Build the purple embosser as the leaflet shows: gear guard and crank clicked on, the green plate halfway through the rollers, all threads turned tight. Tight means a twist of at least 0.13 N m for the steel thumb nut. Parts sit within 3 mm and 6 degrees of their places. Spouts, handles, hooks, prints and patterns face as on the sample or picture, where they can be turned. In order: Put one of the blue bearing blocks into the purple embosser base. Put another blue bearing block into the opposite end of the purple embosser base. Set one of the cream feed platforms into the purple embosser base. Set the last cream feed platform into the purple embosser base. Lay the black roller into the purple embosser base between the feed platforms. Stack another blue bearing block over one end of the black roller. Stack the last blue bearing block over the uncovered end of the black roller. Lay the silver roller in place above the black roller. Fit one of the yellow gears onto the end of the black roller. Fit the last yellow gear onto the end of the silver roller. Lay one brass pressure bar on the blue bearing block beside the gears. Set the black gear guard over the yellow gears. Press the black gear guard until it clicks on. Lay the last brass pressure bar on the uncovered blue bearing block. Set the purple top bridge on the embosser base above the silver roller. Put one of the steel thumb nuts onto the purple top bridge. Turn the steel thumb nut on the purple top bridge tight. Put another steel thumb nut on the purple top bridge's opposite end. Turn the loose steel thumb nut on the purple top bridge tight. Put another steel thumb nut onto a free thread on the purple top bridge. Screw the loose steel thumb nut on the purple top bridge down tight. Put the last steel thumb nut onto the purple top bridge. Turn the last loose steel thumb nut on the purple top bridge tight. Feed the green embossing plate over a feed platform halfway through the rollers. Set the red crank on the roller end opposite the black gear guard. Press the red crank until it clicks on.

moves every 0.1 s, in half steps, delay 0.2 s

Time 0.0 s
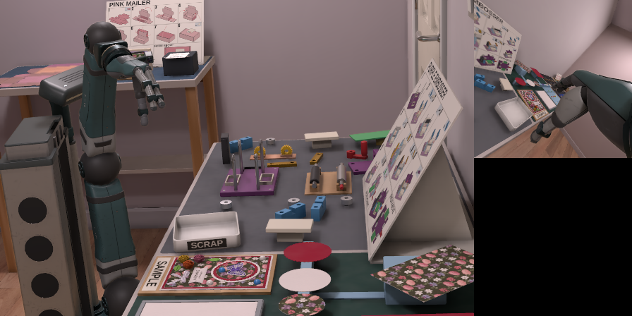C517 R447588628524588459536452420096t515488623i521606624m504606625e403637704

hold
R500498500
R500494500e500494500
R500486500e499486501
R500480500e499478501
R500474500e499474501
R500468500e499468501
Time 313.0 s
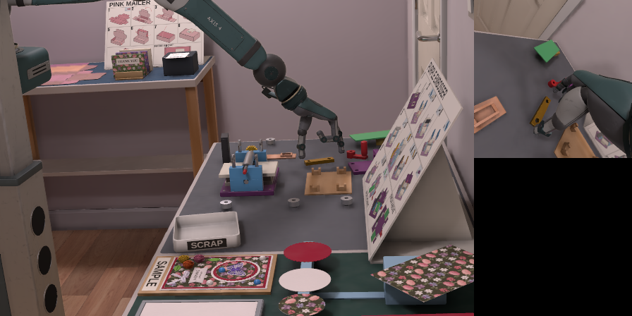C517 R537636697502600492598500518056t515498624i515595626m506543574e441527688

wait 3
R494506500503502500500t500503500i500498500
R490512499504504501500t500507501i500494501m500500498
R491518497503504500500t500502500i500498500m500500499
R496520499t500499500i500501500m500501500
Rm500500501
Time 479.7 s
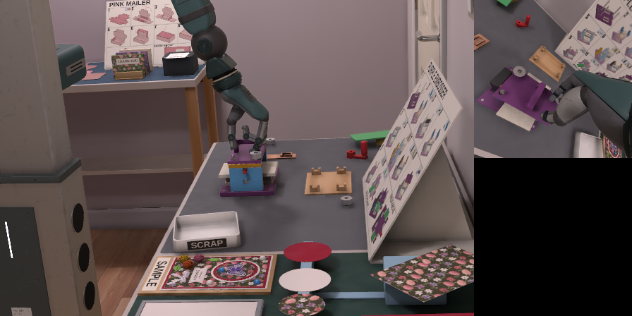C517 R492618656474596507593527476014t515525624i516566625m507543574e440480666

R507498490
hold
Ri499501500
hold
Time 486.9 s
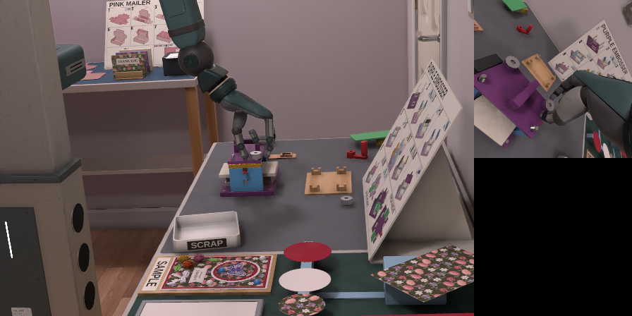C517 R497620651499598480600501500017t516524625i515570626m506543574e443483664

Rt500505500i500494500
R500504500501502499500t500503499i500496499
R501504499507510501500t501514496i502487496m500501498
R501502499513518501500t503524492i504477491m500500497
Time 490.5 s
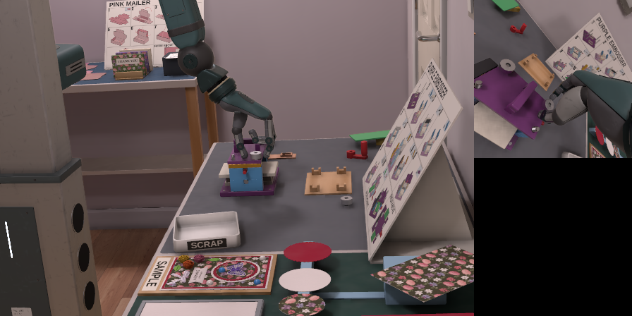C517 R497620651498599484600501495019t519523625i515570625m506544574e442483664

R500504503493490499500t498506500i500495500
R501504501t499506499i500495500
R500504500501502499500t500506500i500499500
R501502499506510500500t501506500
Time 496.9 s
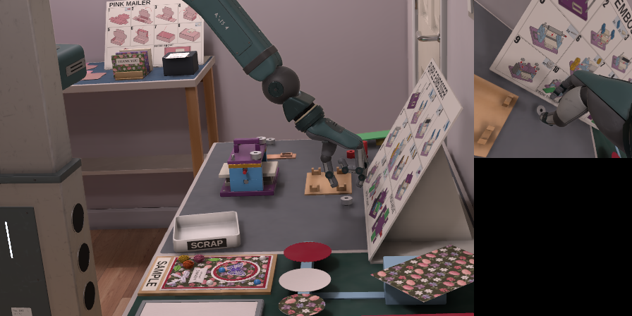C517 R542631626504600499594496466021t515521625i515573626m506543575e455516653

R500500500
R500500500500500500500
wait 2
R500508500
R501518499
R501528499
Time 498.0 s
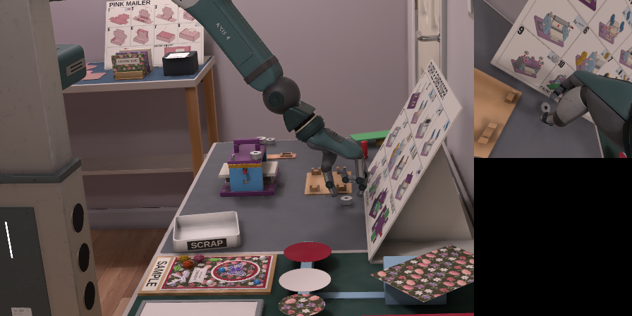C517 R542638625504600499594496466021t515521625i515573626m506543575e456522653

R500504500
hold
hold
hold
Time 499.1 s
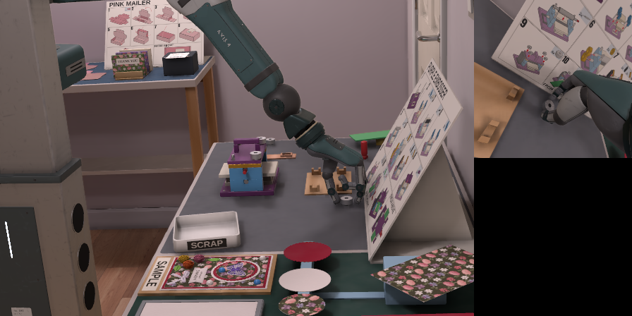C517 R542640625504600499594496466014t515526625i515567626m506543574e456523653

Rt500503499i500497499
Rt501506498i501493498m500500498
Rt501509497i501492497m500500497
hold
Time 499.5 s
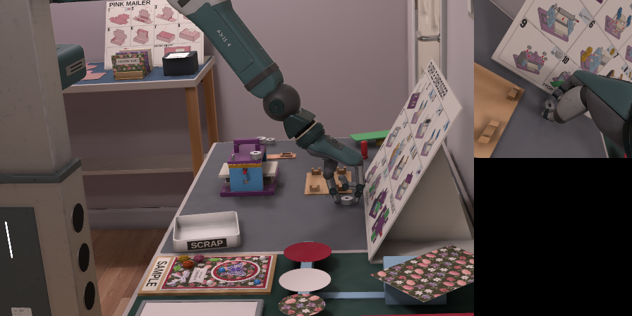C517 R542640625504600499594496466011t515528625i515564626m506543574e456523653

Rt500510498i501491498m500500497
Ri501491498m500500497
Rt500509498m500500497
R500496500
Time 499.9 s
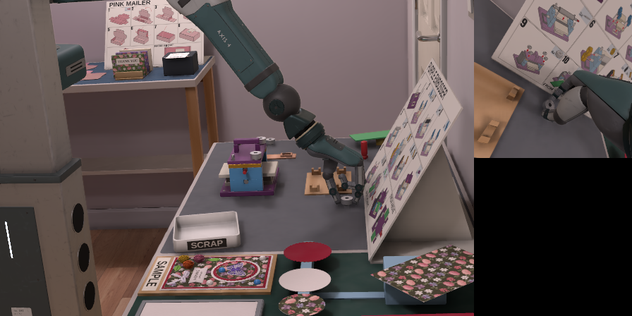C517 R542640625504600499594496466010t515529624i515563626m506543570e456523653

R500482500t501509498m500500497
R500464500
R499436501
R499412501m500500497
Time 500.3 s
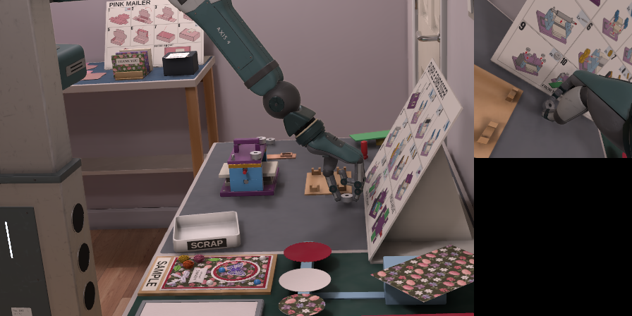C517 R542637625504600498594496466010t514529624i515563626m506543568e456522653

R500398500
R499400501
R490420510m500501498
R479442522500498500500
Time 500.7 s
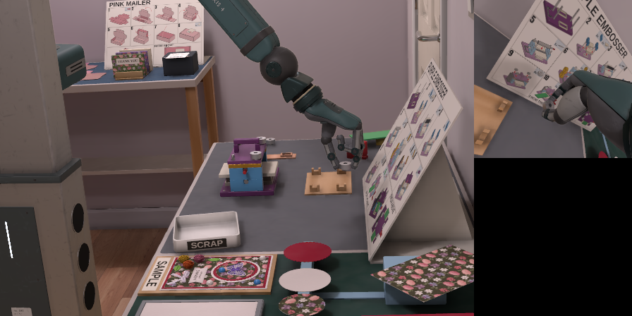C517 R542618625504600498594495466010t514529624i515563626m506544565e452507654

R460466539500496500500
R444484557500494500500
R433496571500492500500
R427500577500490503500
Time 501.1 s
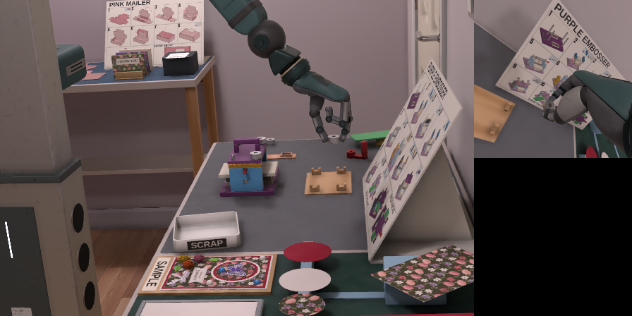C517 R535607632505600498594495468010t514529624i515563626m506545563e447494657

R426500578500490503500
R424500580501490501500
R424502580501488501500
R427502580500488500500
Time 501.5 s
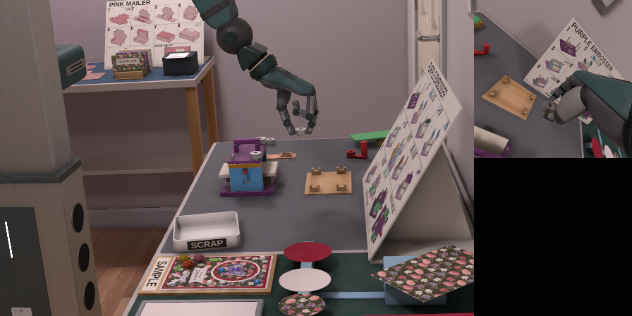C517 R519607648505600499597495475010t514529624i515563626m506545563e442483664

R426502581501486501500
R426500581501486501500
R430500577501486501500
R435504571501486501500
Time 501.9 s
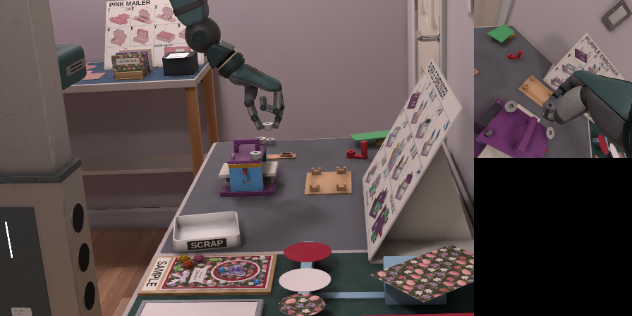C517 R501607667505600499599495485010t514529624i515563626m506545563e436474673

R451518555501488501500
R467530538500492500500
R482536522
R495534509501498501500
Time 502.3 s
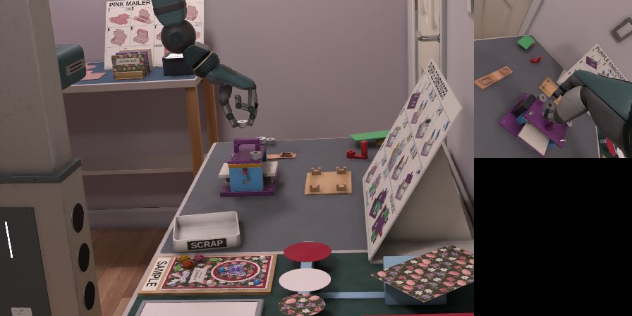C517 R490610678505600500600495493010t514529624i515563626m506545563e435473677

R500520503
hold
R499500501
hold
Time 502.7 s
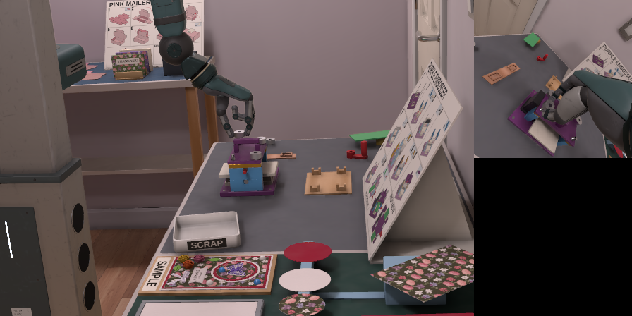C517 R489615680504600500600496494010t514529624i515563626m506545563e440478678

hold
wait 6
R499502499
R499506499499500499500
R499508499
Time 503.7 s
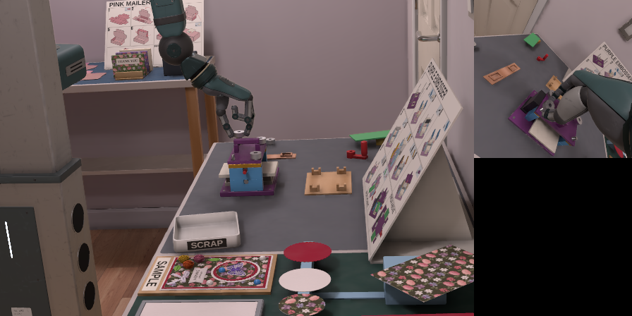C517 R489615680504600500600496494010t514529624i515563626m506545563e440478678

R500510500
R500510500
R500510500500500500500t502509498
R500508500
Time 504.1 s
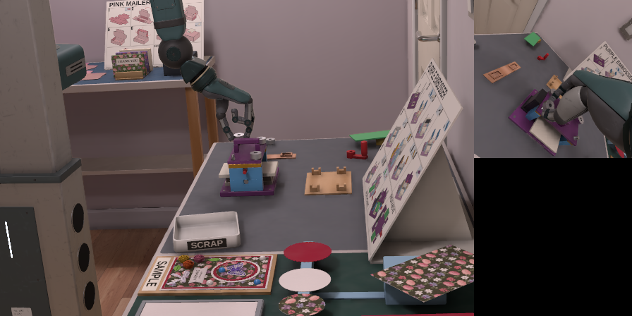C517 R489617679505600500600495494010t514529624i515563626m506545563e442480678

R500508500
hold
hold
Rt501507498i501494498
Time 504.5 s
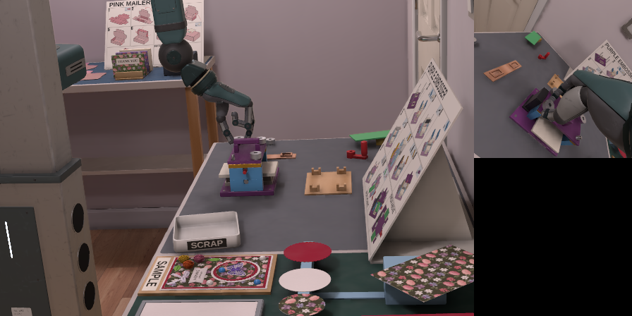C517 R489619679505600500600495494010t515528624i515563626m506545563e443481678

Rt500502500i500498500
Rt500499500i500501500
Rt500497500i500503500
Rt500495500i500505500
Rt500495500i500507500m500500502
Rt500498500i500504500m500499507
Rt500501500m500498508
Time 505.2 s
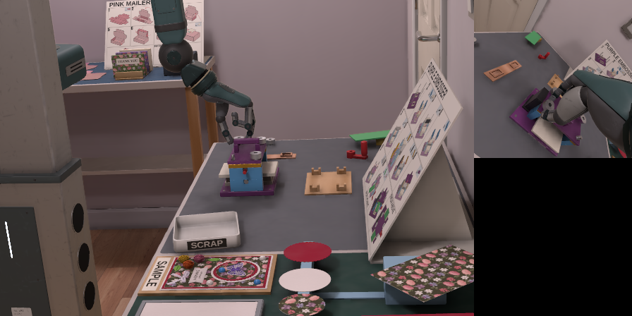C517 R489619679505600500600495494015t515525625i515566626m506545563e443481678

Rm500499507
R500500500500500506500m500500502
R499498499500500511500i500499500m500500502
R500496497501500520500m500500502
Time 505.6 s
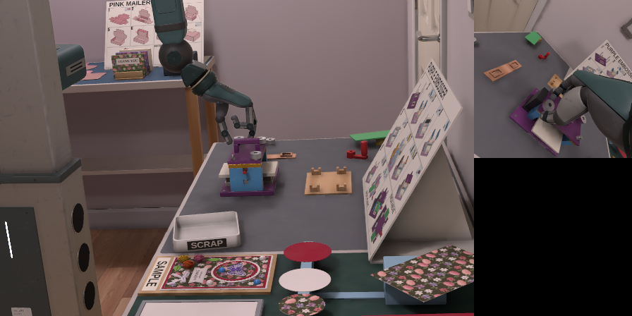C517 R489619679504600500600496494017t515524625i515570626m506543571e443481678

R500496497501502528500
R500496497502502532500m500501502
R500496497502502530500
R500496497501500523500
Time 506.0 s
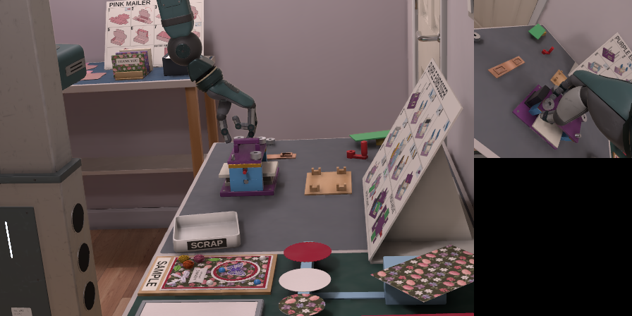C517 R488619679491600501599509494016t515524625i515569626m507543573e441479678

R497498497500500514500
R491498489502502507500i500499499
R485500481500506503500i500498499
R477500484i500497499
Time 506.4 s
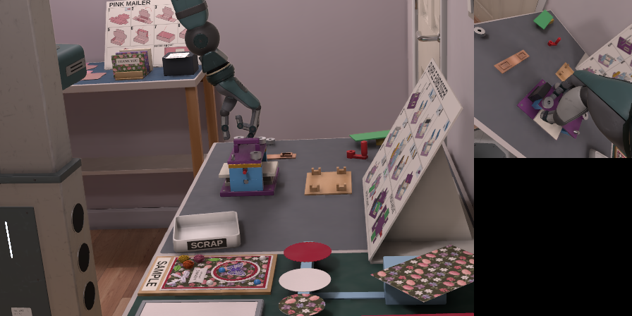C517 R487618679474596502596526494018t515524625i515571626m507544574e440478678

R473500491500502500500i500496500
R472500504i500497500
R473500513500498500500i500497500
R482500522500494500500i501497499
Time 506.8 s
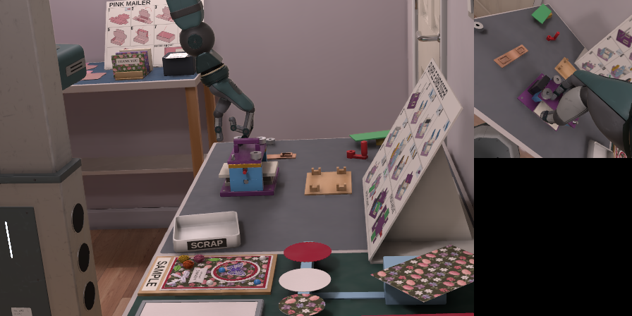C517 R482618676473596503596527491017t515524625i515570625m507544574e439476676

R492502531500492500500
R505502535500490500500
R515502531500490500500i500504501
R523502522i500506502
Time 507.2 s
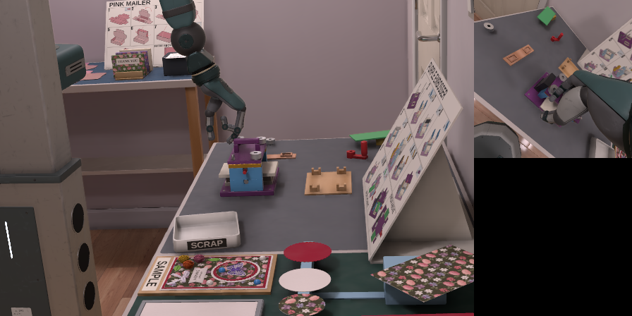C517 R479618680473596502596527495014t515524625i516563624m507544574e438476679

R530502512i499507502
R531502499i499508502
R529502486500502500500i499508501
R521498475500506500500
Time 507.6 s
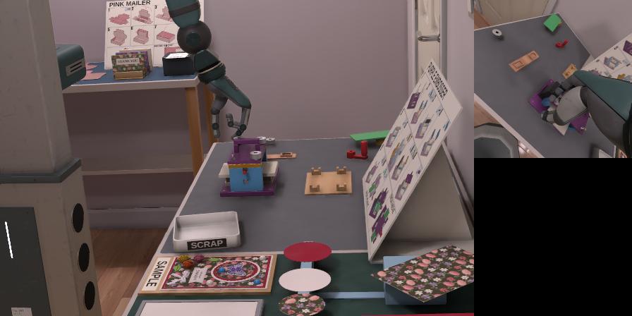C517 R483618684473596501596527498014t515524625i516565625m507544574e439477681

R509500467500508500500i498505500
R498500468500508500500
R488500472500508500500i499499500
R478500479i500497500
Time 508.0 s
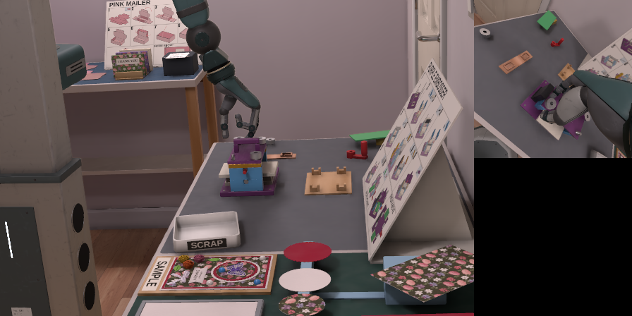C517 R487618680473596502596527495019t515524625i515574626m507544574e440478678

R473500491500502500500i500496500
R473500502500500500500
R475500512500498500500i500496499
R481500523500494500500i501496499
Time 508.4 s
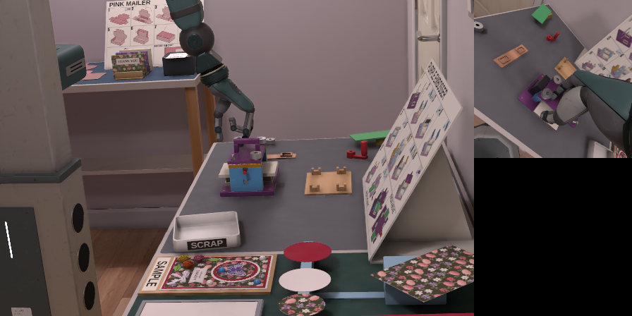C517 R482618676473596503596527491018t515524625i515572626m507544574e439476676

R491500530500492500500
R504500534500490500500
R514502529500492500500
R512502519i500504501
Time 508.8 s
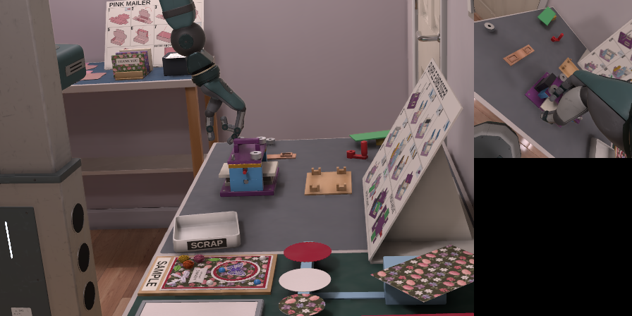C517 R479618679473596502596527494015t515524625i515566625m507544574e438476678

Ri500505501
Ri500505501
Ri499505501
hold
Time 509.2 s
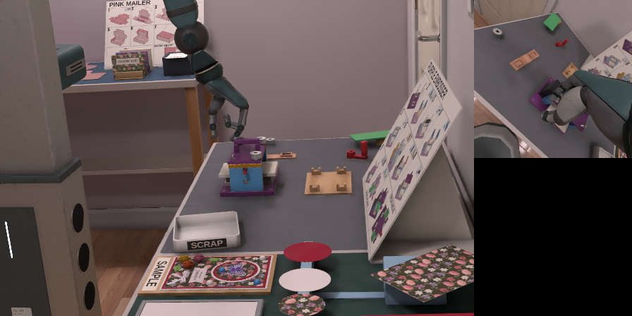C517 R481618683473596501596527497015t515524625i516566625m507544574e439476680

Ri499504501
Ri499504500
R507500498i499504500
R518500501499498501500
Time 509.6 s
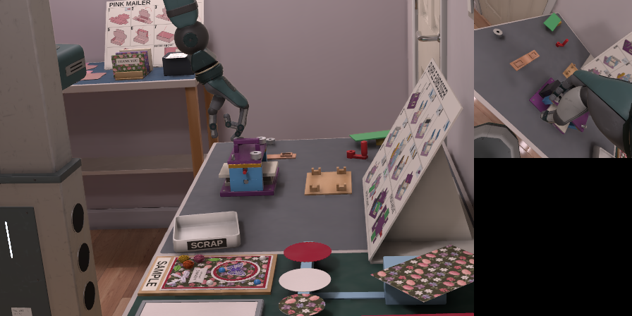C517 R481618684473596501596527498016t515524625i516569626m507544574e439476681

R528500499
R529500492500502500500
R524500481500506500500
R513500471500508500500
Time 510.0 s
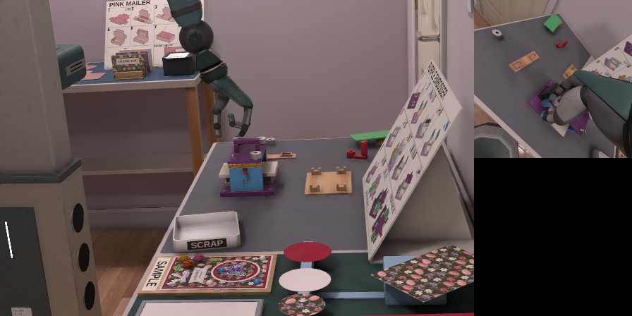C517 R484618684473596500596527499017t515525625i516569625m507544574e439477681

R502500469500508500500
R492500471500508500500i499499500
R482500475500506500500i499497500
R475500482500504500500
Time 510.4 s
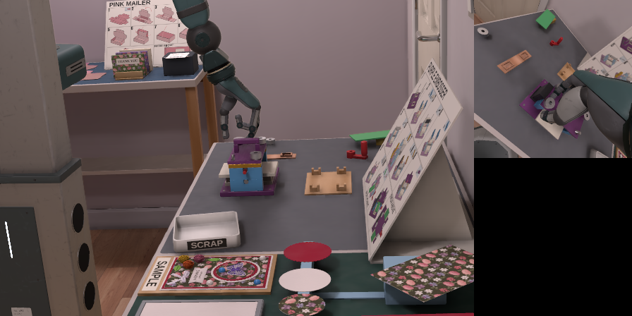C517 R487618679473596502596527494019t515525625i515574626m507544574e440478678

R473500494i500496500
R475500506500498500500i501497500
R478500518500496500500
R484500526500494500500i501497499
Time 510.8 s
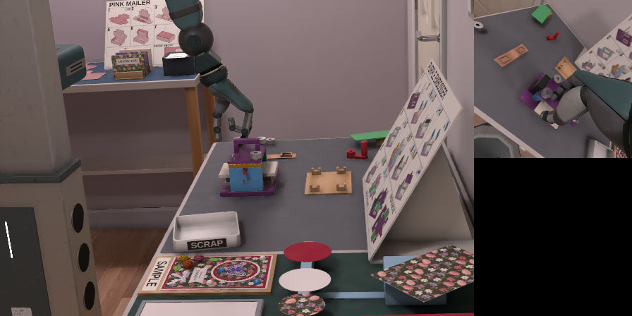C517 R482618676473596503596527491018t515524625i514571626m507544574e439477676

R495502534500490500500
R509502537500490500500i501501500
R519502529500492500500
R527500518i500506501
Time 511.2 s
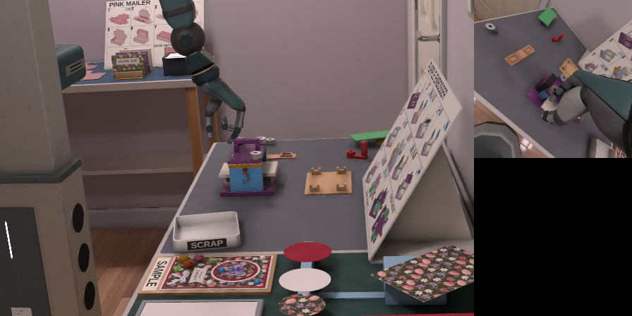C517 R479618680473596502596527495015t515524625i515565624m507544574e438476678

R531500508i499507501
R531500494500502500500i499508501
R525500482500504500500
R516500471500506500500i498506501
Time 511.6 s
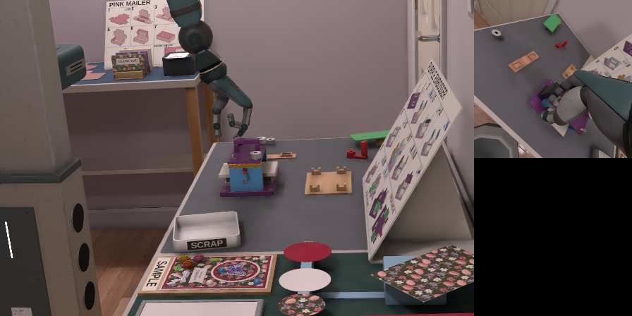C517 R484618684473596501596527498015t515524625i516567625m507544574e440477681

R503502467500508500500
R492500471500508500500i499500500
R482500475500506500500i499498500
R477500484500504500500i500497500
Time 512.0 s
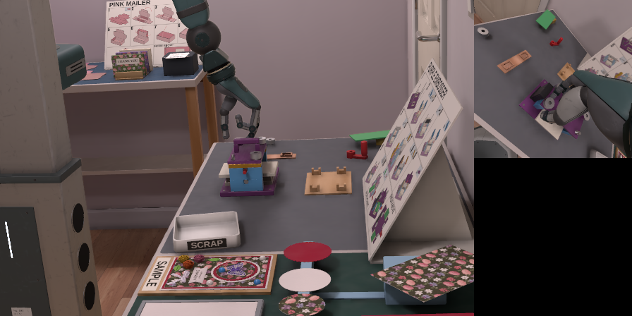C517 R487618678473596502596527493019t515525625i515574626m507544574e440478677

R472500495i500496500
R473500508
R478500518500496500500
R485500524500492500500i501497499
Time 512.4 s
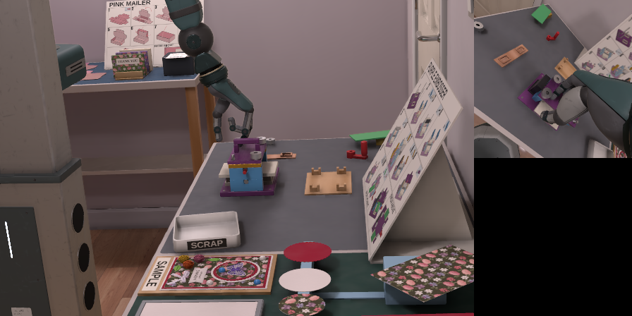C517 R482618676473596503596527491018t515524625i514572626m507544574e439477676

R495502534499490501500i501497499
R509502537499490501500
R519500529500492500500
R527500520i500505501
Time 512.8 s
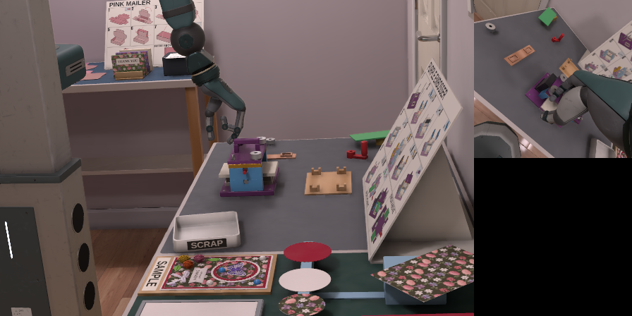C517 R479618680473596501596527495015t515524625i515566625m507544574e438476678

R531502508i500506501
R530502495500502500500i500507502
R524500487i499508502
R515500490500502500500i498511502
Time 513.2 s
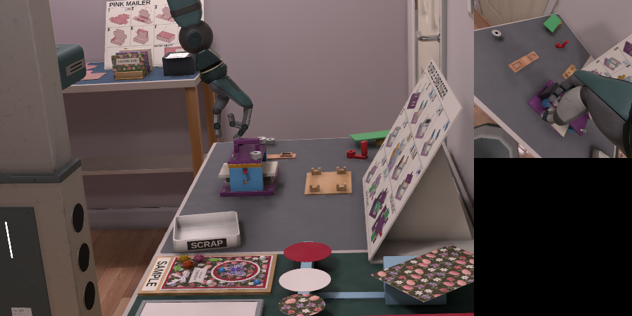C517 R484618684473596500596527498014t515524625i516564624m507544574e440477681

Ri498514502
R505500491i497513501
Ri498505500
Ri499497500
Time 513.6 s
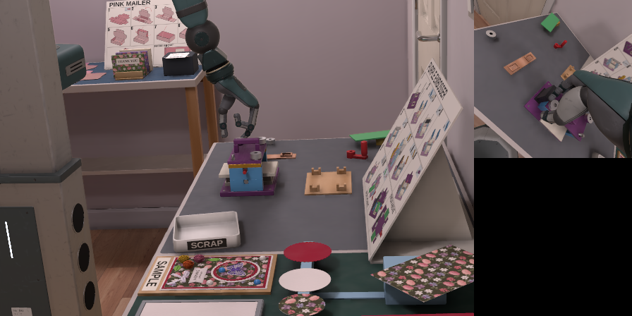C517 R487618683473596501596527497017t515525625i516571626m507544574e440478680

Ri500494500
R501500490500504500500
R502498480500506500500i501496499
R500500483500500497500i501496499
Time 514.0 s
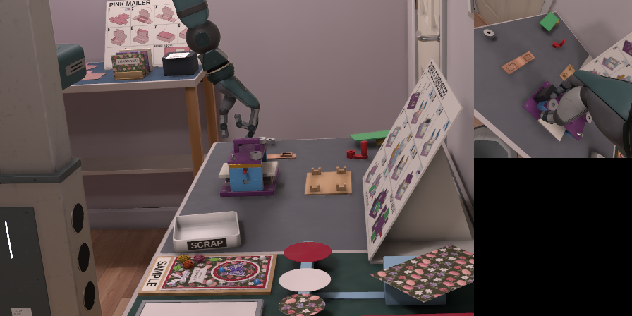C517 R487618682473596501596527497019t515524625i514573626m507544574e440478680

R498500493496494493500i500495499
R499502499494486489500i500495499
R497502503490478485500i500495499
R497504503488474481500i500495499
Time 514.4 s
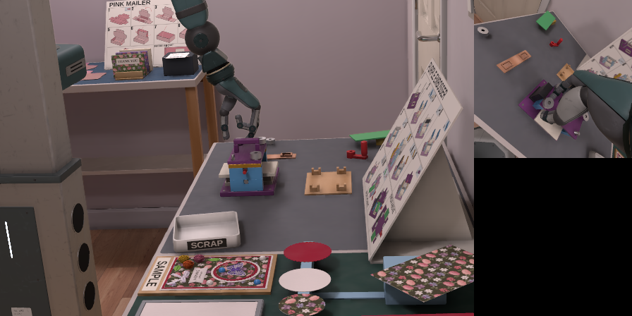C517 R488618679476597499597524498018t515524625i515571626m507544574e440478679

R497504503485474478500
R497504506485474478500
R497504506485476478500
R497504506484476479500
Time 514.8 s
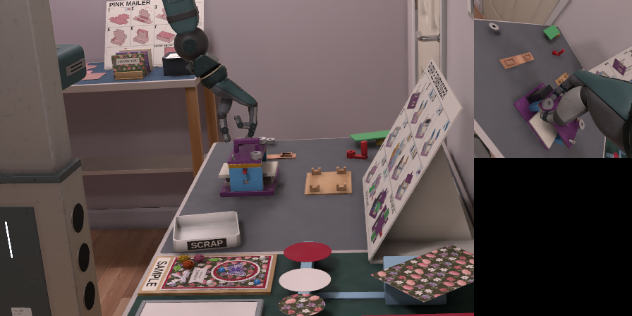C517 R488619679490599488599512513017t515524625i515569625m507544574e441478679

R499504504482476478500i501498500
R499506504482478478500
R499506504483480481500i500501500
R499504504487486485500i500502501
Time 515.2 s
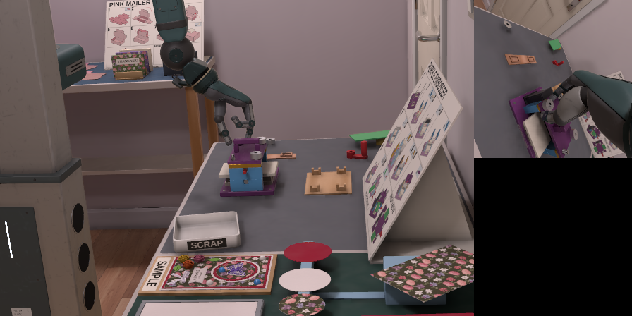C517 R488619680509597476595498530016t515524625i515567625m507544574e443481681

R499502501493490490500t500506500i499497501
R497502500496496496500i500496500
R500500500t500506500i500493500
Rt500501500i501493500
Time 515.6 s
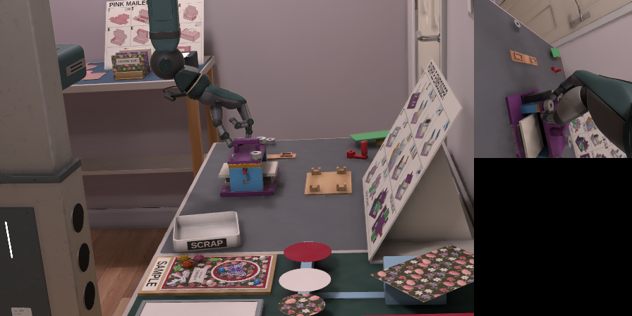C517 R488620680524592468590491542013t515527625i515567626m507544574e446485682

Rt501510497i501490497m500500499
Rt502521493i503481493m500500497
Rt503531488i505473487
Rm500500497
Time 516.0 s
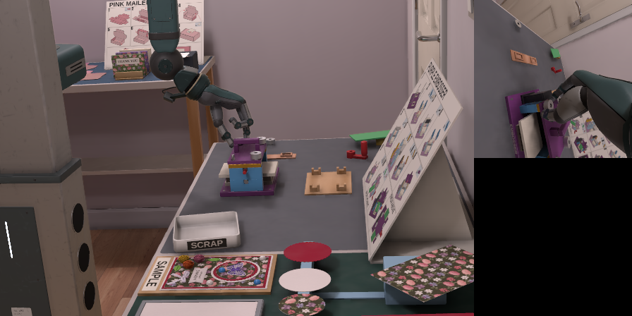C517 R489620680524592468590491542009t515528625i515562626m507544574e446485682

Ri505473488m500500497
R501498499509508503500m500500497
R503498497517518505500m500500497
R503498497526526508500
R503498497531534508500m500500497
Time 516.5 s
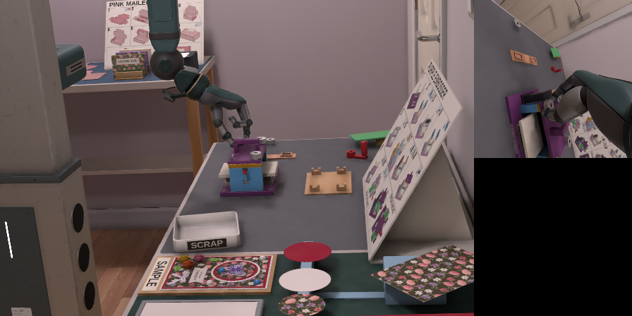C517 R489620680522593470592491539008t515530624i516562625m507544569e446485681

R503498494536542506500
R503498491540548505500t507530488m500500497
R501498490541550500500
R498500490541550497500t511529489m500501497
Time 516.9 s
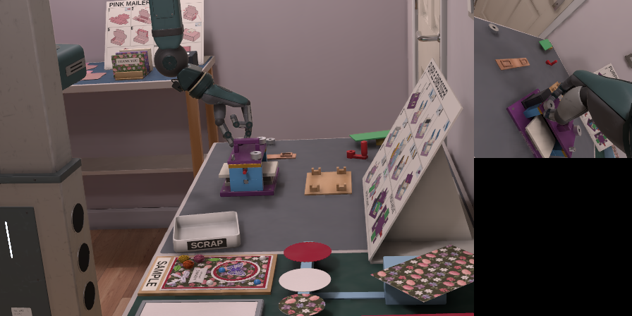C517 R489620680512598487599490513008t511530624i517562625m507544566e444483680

R498500490539546493500
R495500490534542491500t514529489
R495502490528534491500
R497502494522526491500t517529489
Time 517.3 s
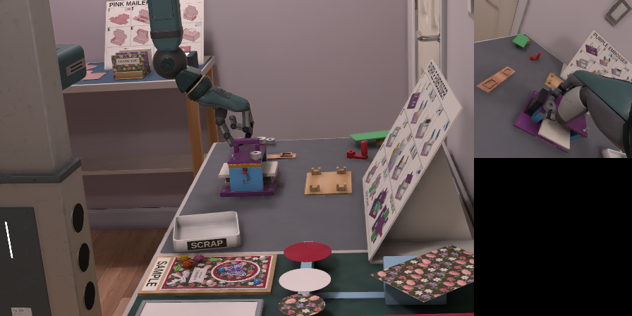C517 R489620680515598516595490471007t506531623i517562625m507545563e445485676

R499500499513514495500
hold
Rt518528489
hold
